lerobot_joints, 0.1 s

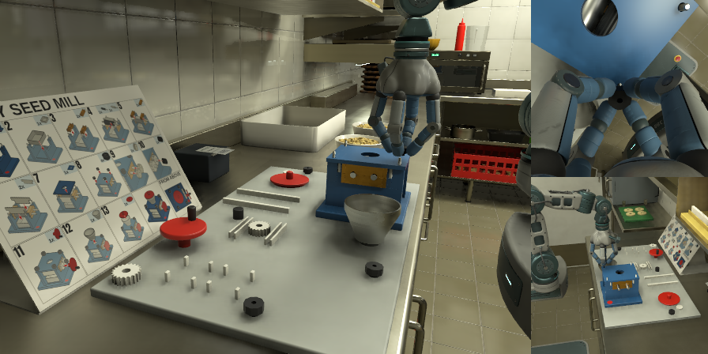R joints 80 -94 -10 120 0 70 -155, 353 -100 1020, 0 0 -100, -98 20 0, 19, tips 0 -19 157, 20 0 157, 0 19 158, -18 0 157. Torso joints 572. Base. Camera 308 717 1199, 35 -89 -30, -93 -37 1
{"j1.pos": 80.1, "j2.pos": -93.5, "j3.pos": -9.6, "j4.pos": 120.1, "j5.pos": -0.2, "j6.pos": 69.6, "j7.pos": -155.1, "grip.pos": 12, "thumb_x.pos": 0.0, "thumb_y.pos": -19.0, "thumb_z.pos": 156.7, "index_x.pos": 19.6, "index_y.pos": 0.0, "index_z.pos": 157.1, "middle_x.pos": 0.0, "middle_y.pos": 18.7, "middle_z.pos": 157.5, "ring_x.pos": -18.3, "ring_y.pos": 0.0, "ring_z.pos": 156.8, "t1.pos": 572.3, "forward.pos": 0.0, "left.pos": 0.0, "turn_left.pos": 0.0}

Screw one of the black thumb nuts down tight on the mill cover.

{"j1.pos": 80.3, "j2.pos": -93.6, "j3.pos": -9.2, "j4.pos": 121.5, "j5.pos": -0.2, "j6.pos": 67.8, "j7.pos": -155.1, "grip.pos": 3, "thumb_x.pos": 0.0, "thumb_y.pos": -2.5, "thumb_z.pos": 148.1, "index_x.pos": -5.7, "index_y.pos": 0.0, "index_z.pos": 142.4, "middle_x.pos": 1.0, "middle_y.pos": -9.3, "middle_z.pos": 140.6, "ring_x.pos": 6.6, "ring_y.pos": 0.0, "ring_z.pos": 141.7, "t1.pos": 572.3, "forward.pos": 0.2, "left.pos": 0.0, "turn_left.pos": 0.0}
